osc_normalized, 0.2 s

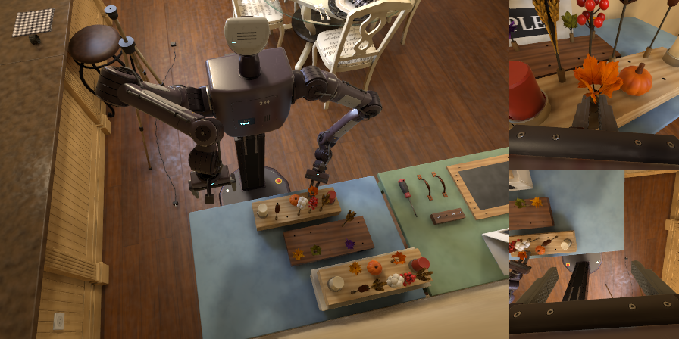R 403 -185 576, 0 0 -100, 0 -100 0, 110. L 297 239 80, 77 -45 -46, -50 -86 0, 12. Base. Camera 816 -113 1486, -45 7 -89, 19 98 -3

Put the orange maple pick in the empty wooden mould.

[0.000, 0.000, 0.000, 0.000, 0.000, 0.000, -1.00, 0.000, 0.000, 0.000, 0.000, 0.000, 0.000, 0.50, 0.000, 0.000, 0.000]
